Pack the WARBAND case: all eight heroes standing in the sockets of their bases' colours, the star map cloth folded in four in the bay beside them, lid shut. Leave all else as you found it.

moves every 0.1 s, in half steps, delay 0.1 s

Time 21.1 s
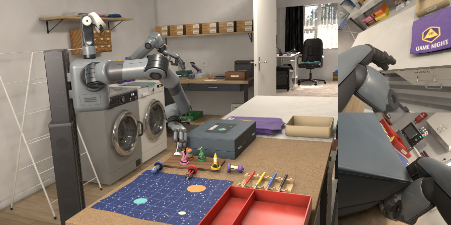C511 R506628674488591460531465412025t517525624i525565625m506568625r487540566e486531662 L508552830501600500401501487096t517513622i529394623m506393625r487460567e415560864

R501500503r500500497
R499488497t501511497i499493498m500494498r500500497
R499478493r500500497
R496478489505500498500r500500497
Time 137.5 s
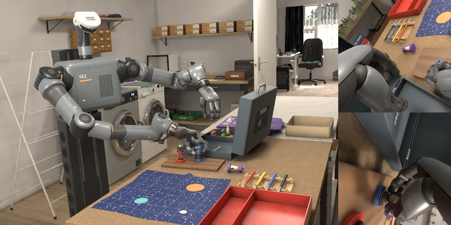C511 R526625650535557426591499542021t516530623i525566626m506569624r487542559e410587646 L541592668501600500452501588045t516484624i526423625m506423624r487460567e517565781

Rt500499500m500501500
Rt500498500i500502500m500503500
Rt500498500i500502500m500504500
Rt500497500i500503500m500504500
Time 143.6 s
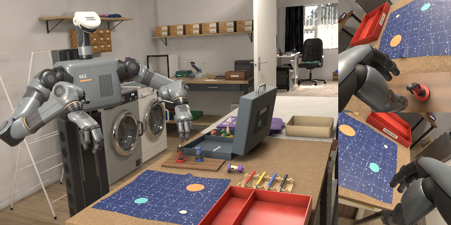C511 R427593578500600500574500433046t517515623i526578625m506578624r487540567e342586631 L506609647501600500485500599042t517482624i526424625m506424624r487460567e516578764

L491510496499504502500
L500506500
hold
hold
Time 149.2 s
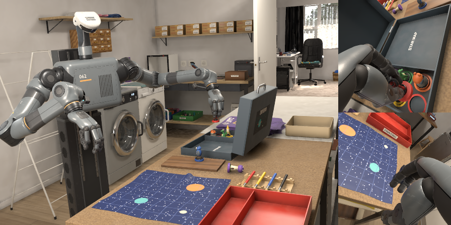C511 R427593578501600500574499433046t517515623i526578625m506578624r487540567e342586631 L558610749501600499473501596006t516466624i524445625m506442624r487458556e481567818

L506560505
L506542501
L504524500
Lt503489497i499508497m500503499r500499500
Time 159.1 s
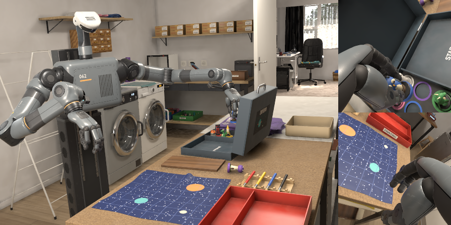C511 R427593578501600500574499433046t517515623i526578625m506578624r487540567e342586631 L581606731501600499457501590016t516470623i525438625m506438624r487458557e502561804

L521566521
L512560508
L508544501500498500500
L506526501
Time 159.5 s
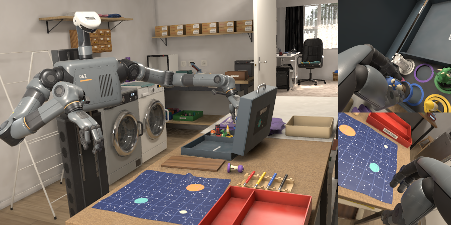C511 R427593578500600500574500433046t517515623i526578625m506578624r487540567e342586631 L584618735501600500456501590016t516470623i525438625m506438624r487458557e502566802

L507510503
hold
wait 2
Lt503489498r500499499
L508502501
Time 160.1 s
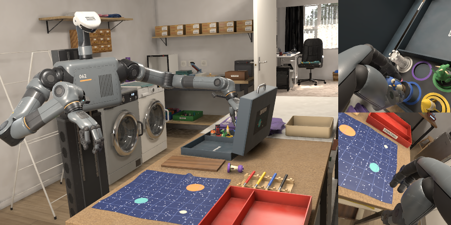C511 R427593578501600500574500433046t517515623i526578625m506578624r487540567e342586631 L584619735501600500456501590016t517470623i525438625m506438624r486458557e502566802

L510502502
hold
hold
hold
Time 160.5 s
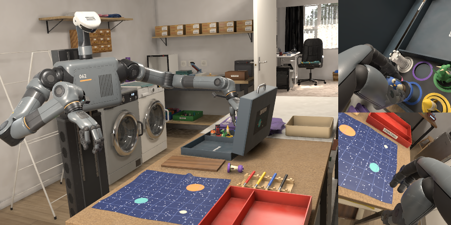C511 R427593578501600500574500433046t517515623i526578625m506578624r487540567e342586631 L584618735501600500456501590016t518470624i525438625m506438624r486457556e502566802

L504518500503500499500e492480518
L501532498504500495500e489486519
L501536498504500495500t500489497
L504532500503500497500
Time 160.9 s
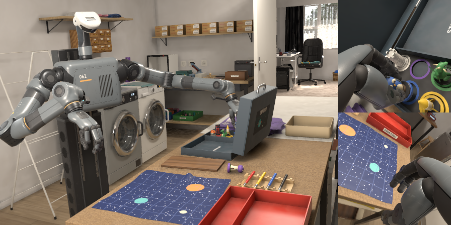C511 R427593578501600500574499433046t517515623i526578625m506578624r487540567e342586631 L583624734504600502456499590016t517470624i525438625m506438624r486457556e502566803

L512528499
L516522498
L513516499
L510512502
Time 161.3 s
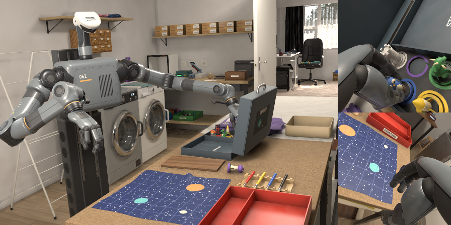C511 R427593578500600500574500433046t517515623i526578625m506578624r487540567e342586631 L584627733504600503456499590016t517470624i525438625m506438624r486457556e503568801

R504502502
L507506503
hold
hold
hold
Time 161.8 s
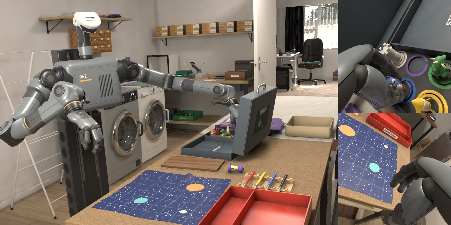C511 R427593578501600500574500433046t517515623i526578625m506578624r487540567e342586631 L584628734504600503456499590016t517470624i525438625m506438624r486457556e503568801

L507508503t501492498i500506498m500503499
L507510503t500497500i500502500m500501500
Lt500501500i500499500m500499500
R504504502502498501500 Lt500501500i500498500
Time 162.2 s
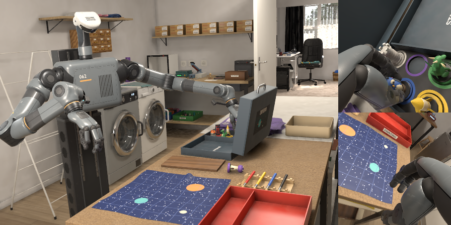C511 R427593578501600500574499433046t517515623i526578625m506578624r487540567e342586631 L584628734504600503456499590017t516471624i525438625m506437624r486457556e503568801

R497506497504494502500 Lt500502500i500498500m500498500
R489508491506488501500 Lt500502500i500497500m500497500
R478512486510478498500 Lt500505500i501493500m500494500r500501502
R469514482512472497500 L508502501t500509499i501489499m500489500r500501505
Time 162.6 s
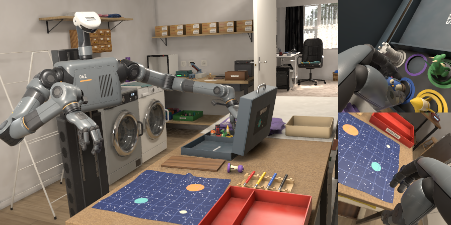C511 R425594577500600503579502439046t517515623i526578625m506578624r487540567e340585632 L584629734504600503456499590022t516473624i525435625m506435624r486457556e502568801

R463514479515470496500 L508486501t501510499i501489499m500489500r500501505
R462516478517468497500 L508468501r500501505
R459518479517466497500 L507454503m500497500r500501505
R457516478515466496500 L506442501r500501505
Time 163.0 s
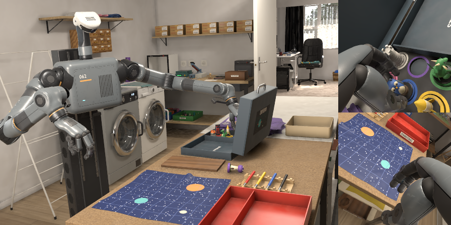C511 R416597572501599514591505459046t517515623i526578625m506578624r487540567e337583631 L584623734504600503456499590043t517483623i526423624m506423624r487459562e503566802

R454518479515466496500 L504426500
R454520479514468498500 L499412493
R451520478514468498500 L482416477499490502500e490452526
R446522478516466498500 L465426460498480504500e488454526
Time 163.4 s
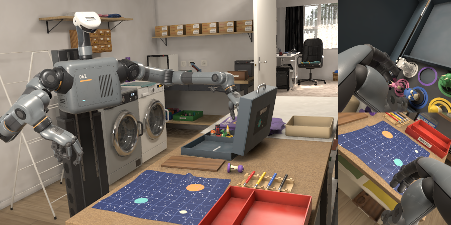C511 R404601567498596527599505487046t517515623i526578625m506578624r487540567e339579628 L582603731504600503453500588045t517484623i526423624m506423624r487459566e502559805

R442524478516466498500 L451436454498476504500
R438526481516466498500e519456467 L439442455498476504500
R427530482514468498500e514440460 L431448464497474503500
R416532482514470498500e521430459 L426452475497474503500
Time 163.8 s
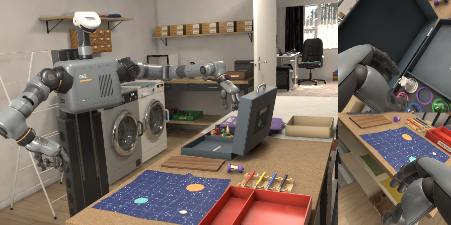C511 R392606563493593536599503511046t517515623i526578625m506578624r487540567e341571622 L571590723502600502440500580045t517484623i526423624m506423624r487459566e498555810

R412530486512474499500e534438463 L423460487498478504500
R420528492507480499500e548456467 L427468496498482504500
R444522503504488500500 L447480500498486504500
R466514511504492502500 L469492501498492504500
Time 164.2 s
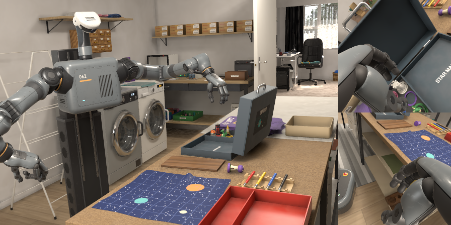C511 R374613558488590542596499528046t517515623i526578625m506578624r487540567e345563617 L554581720501600500427501569045t517484623i526423624m506423624r487459566e492557814

R487506514 L488498501
L500502500
hold
R504498515
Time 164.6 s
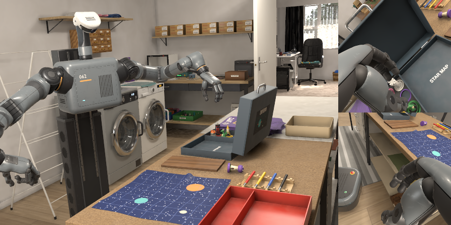C511 R370614558486589543595500531046t517515623i526578625m506578624r487540567e347563617 L551580720500600500426500567045t517484623i526423624m506423624r487459566e492558815

hold
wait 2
R502496516 L503502499
hold
hold
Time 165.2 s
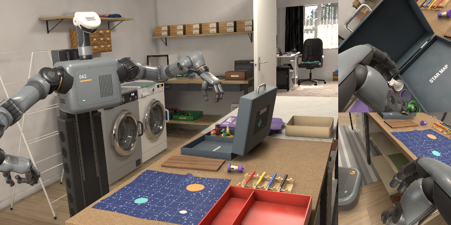C511 R370614558486589543595500531046t517515623i526578625m506578624r487540567e346563617 L551580720500600500426500567045t517484623i526423624m506423624r487459566e492558814

hold
L504504500
B501500505
B503500513
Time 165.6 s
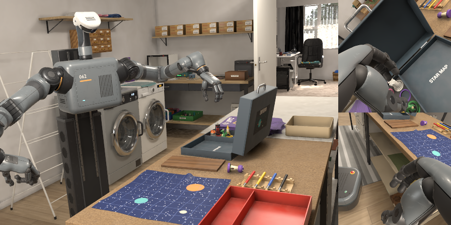C511 R371614558486589543595500531046t517515623i526578625m506578624r487540567e347563617 L551580720500600500426500567045t517484623i526423624m506423624r487459566e492558815

B505500524
R507500514 L506504501 B506500533
L505504502 B508500542
R506498516 L505504504500498500500 B509500550
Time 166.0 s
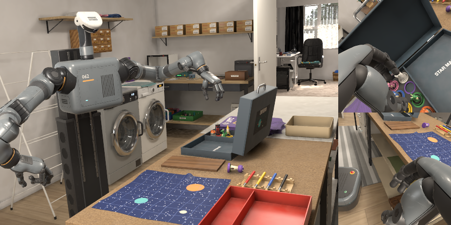C511 R392614553482589541591500541046t517515623i526578625m506578624r487540567e360563610 L554580735500600500419500558045t517484623i526423624m506423624r487459566e485558821

B511501556
R503498517 B512501562
B514501568
R503498519500500500500 B515501573
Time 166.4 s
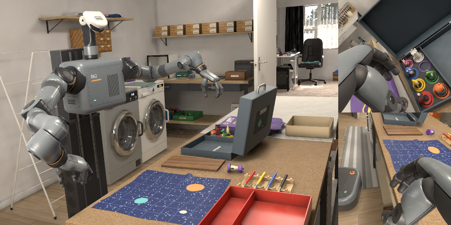C511 R426614551475589537583500556046t517515623i526578625m506578624r487540567e388563601 L554580758501600500410500543045t517484623i526423624m506423624r487459566e471558832

L505502504 B515501577
B515501579
R496496518498500499500 B516501581
B516501582
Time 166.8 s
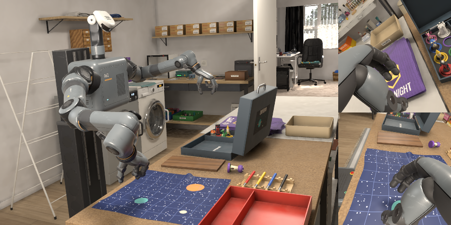C511 R474614559467589531567499574046t517515623i526578625m506578624r487540567e424563598 L549580789501600500402500520045t517484623i526423624m506423624r487459566e451558841

B516501581
B516501579
B515501576
R492498514 B514501573
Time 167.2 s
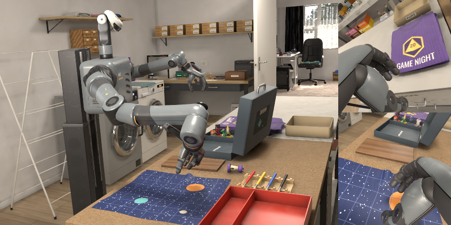C511 R518614577461589522547500588046t517515623i526578625m506578624r487540567e460563603 L537580819500600501400500496045t517484623i526423624m506423624r487459566e428558846

R490498513 B513501568
B512501561
L502502501 B511501554
R486498511 L502502501 B510501547
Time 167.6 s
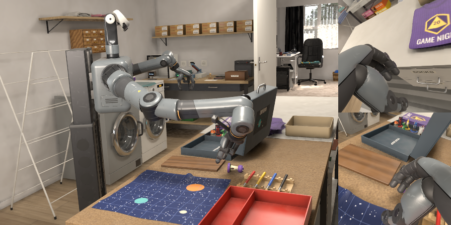C511 R550614599457589514530500595046t517515623i526578625m506578624r487540567e488563614 L521580840500600500403500477045t517484623i526423624m506423624r487459566e410558846

B508501539
R487498509 B506501529
B505501527
R506512496 L517502488 B503501521
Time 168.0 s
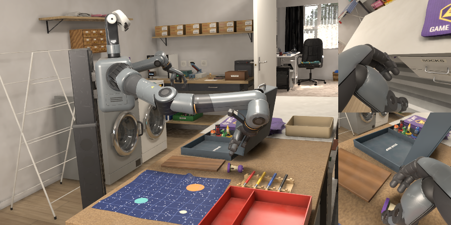C511 R559611614458590509521500598046t517515623i526578625m506578624r487540567e504561623 L509580852501600499405501468045t517484623i526423624m506423624r487459566e404556846

R524528480 L532502477501502503500
R532530468
R528518473502504501500
R520506485 L501504503
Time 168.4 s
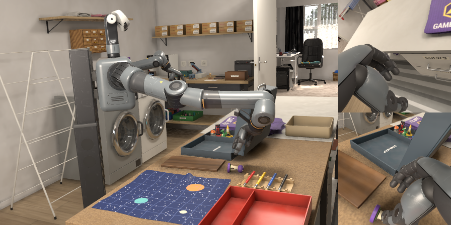C511 R563614614456590509520500598046t517515623i526578625m506578624r487540567e511558630 L512580849500600501405500468045t517484623i526423624m506423624r487459566e405554847

R522502490497502497500
R526508486497502497500
R541504488498494495500
R524510480501500503500e513476510
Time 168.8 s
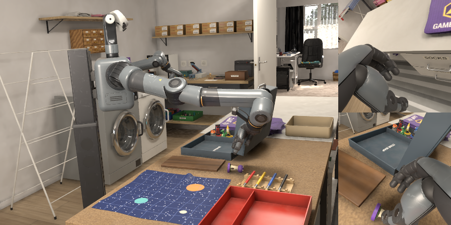C511 R564613614460591507519501598046t517515623i526578625m506578624r487540567e513556631 L512580850500600500405500468045t517484623i526423624m506423624r487459566e405554847

Re505484502
R516510483
R517512492e444534444 L503502503500500500500
R516532490500502500500e443538446
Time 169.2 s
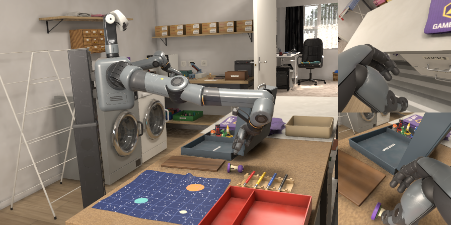C511 R562615614458590507521502598046t517515623i526578625m506578624r487540567e511558630 L511580851500600500405500468045t517484623i526423624m506423624r487459566e405554847

R513550486e470522478 L506502496
R491574476503514503500
R490578484501508503500
R510556498498494495500
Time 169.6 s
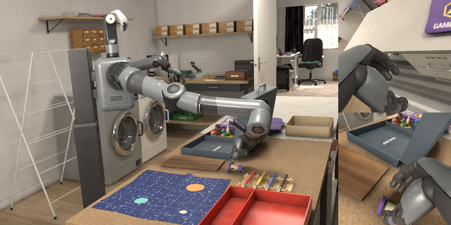C511 R558626613457590510526501597046t517515623i526578625m506578624r487540567e507564628 L511580850500600500405500468045t517484623i526423624m506423624r487459566e405554847

R519546502
R513542495500498500500
R512534492
R516520490500500500500
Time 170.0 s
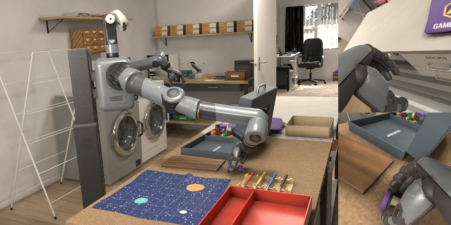C511 R558632615459591508522501597046t517515623i526578625m506578624r487540567e508566630 L511580850500600501405500468045t517484623i526423624m506423624r487459566e405554847

R517514486
hold
R520512489t500504500i500495500m500496500
hold
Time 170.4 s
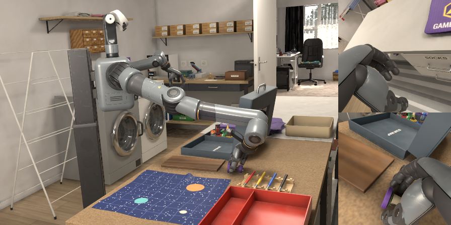C511 R558632615459591508523502597045t517516623i526577625m506577624r487540567e508566630 L511580850500600501405500468045t517484623i526423624m506423624r487459566e405554847

Rt500504500i500495500m500496500
Rt500504500i500495500m500496500
Ri500495500m500496500
Rt500503500i500495500m500496500
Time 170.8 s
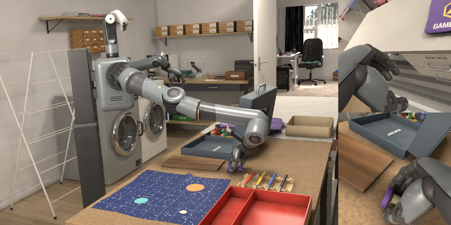C511 R558633615459591508523502597034t517520623i526570625m506572624r487540567e508566630 L511580850500600501405500468045t517484623i526423624m506423624r487459566e405554847

Rt500503501i500499500m500496501
Rt500499501m500496501
Rt500499500m500496500
Rm500494500
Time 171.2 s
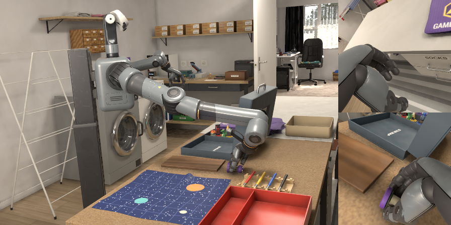C511 R558632615459591508522502597032t516520624i526570625m506567625r487540567e508566630 L511580850500600501405500468045t517484623i526423624m506423624r487459566e405554847

Rm500494500
Rm500495500
Rm500495500
Rm500495500
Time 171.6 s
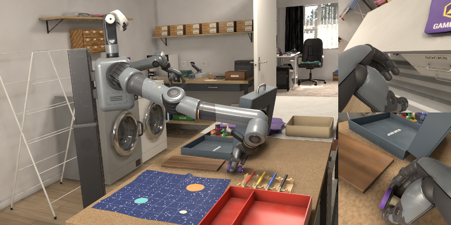C511 R558632615459591508523502597029t516520624i526570625m506561625r487540567e508566630 L511580850500600501405500468045t517484623i526423624m506423624r487459566e405554847

Rm500495500
Rm500495500
Rm500495500
Rm500495500
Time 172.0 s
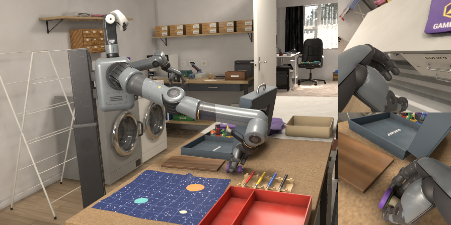C511 R558632615459591508523502597026t516520624i526570625m506555625r487540567e508566630 L511580850500600501405500468045t517484623i526423624m506423624r487459566e405554847

Rt501505499i500498499m500499499
Rt501508499i500496499m500499498r500500498
R528538526491476505500r500500497
R537496490499500493500i500497500m500497499
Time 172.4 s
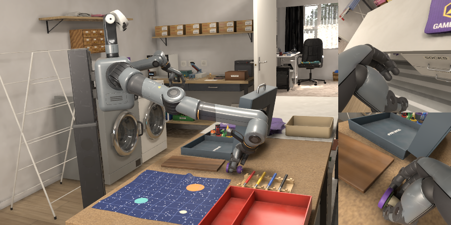C511 R558634617458591503516505599019t517523623i525567624m506549620r487540565e510567633 L511580850500600501405501468045t517484623i526423624m506423624r487459566e405554847

R522476466502522490500t500507499i500496499m500506504r500500497e410512409
R500464465496520489500t500506499i500497500m500501501r500500497
R493458490489512486500t500507499i500496500m500497500
R496460498483514479500t500506499i500497500m500495499r500500497
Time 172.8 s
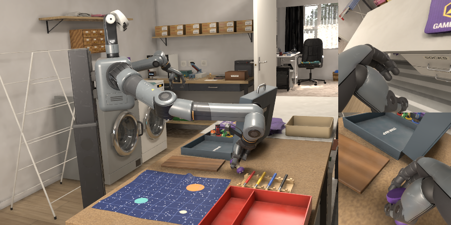C511 R559625612467594504529506595012t517530622i525564624m506553623r487540562e494569617 L511580850500600501405500468045t517484623i526423624m506423624r487459566e405554847

R498482505480514476500t500506498i500497499
R500498504480516476500t500504499r500500497
R502504501480516476500t500501500i500499500m500499499r500501497
R502504496481516474500i500499500
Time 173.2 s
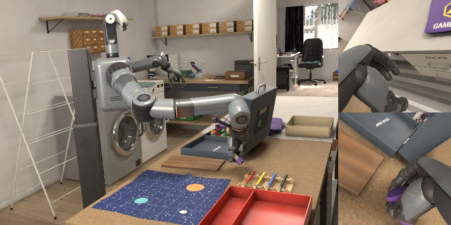C511 R558623613487599490543515589008t517532622i525563624m506550623r487541558e476567607 L511580850500600501405500468045t517484623i526423624m506423624r487459566e405554847

R501504498481516474500
R501504503478514475500t501503500i500496499m500498500r500501499
R501504503478514475500
R502506501478516475500r500501499
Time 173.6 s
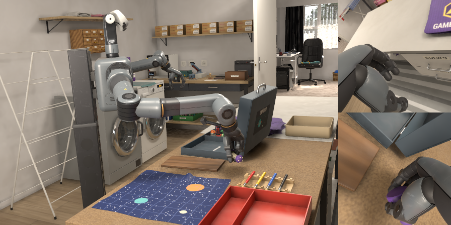C511 R557622613504597475557518580007t517532622i525562624m506549623r487542557e462564602 L511580850500600500405500468045t517484623i526423624m506423624r487459566e405554847

R502506501480516476500t500504499i500497500m500498500
R501508503480516476500t500505499m500498500
R501508503478516475500
R501508503478514475500t500503499
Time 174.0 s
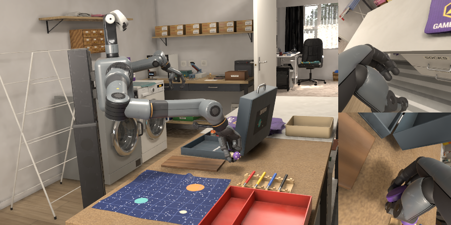C511 R557622612516591461568519571005t517533622i525562624m506548624r486543556e452564601 L511580850500600501405500468045t517484623i526423624m506423624r487459566e405554847

R501508503478514475500t500504499i500496498m500498499
R501510503478516475500t500505499i500495498
R501510503478516475500t501506499m500497499
R501508503478516475500m500498499
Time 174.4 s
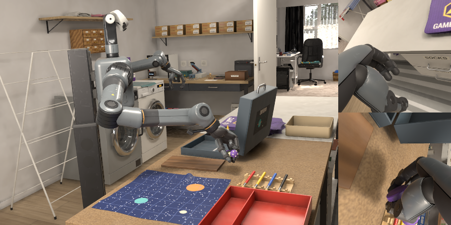C511 R557622612527579445579514559003t517534622i525561624m506547623r486543556e444573605 L511580850500600501405500468045t517484623i526423624m506423624r487459566e405554847

R501510503478516475500t501506499i500494499m500497499
R503510503478514475500
R502512501477514474500
R502520501478514477500t501507498i499493498
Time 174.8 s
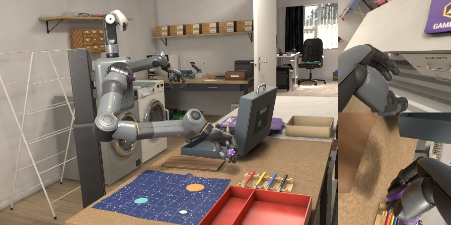C511 R556623612533564431588507548002t517534622i525561624m506546623r486543556e438588615 L511580850500600501405500468045t517484623i526423624m506423624r487459566e405554847

R501528503481514478500
R503528503485510484500
R503520503491506491500
R504512502495502496500t500503500i500494499m500499501
